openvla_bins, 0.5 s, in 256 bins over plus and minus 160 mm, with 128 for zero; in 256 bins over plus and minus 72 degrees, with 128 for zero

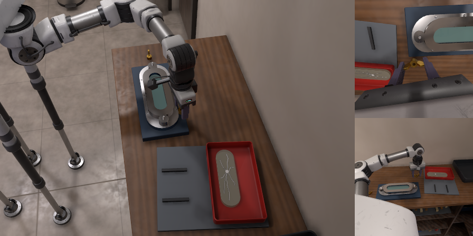R 13 -29 1104, 1 59 81, -37 -75 55, 47. Camera 990, 1 -60 -80

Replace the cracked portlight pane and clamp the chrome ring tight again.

90 128 136 128 119 116 86
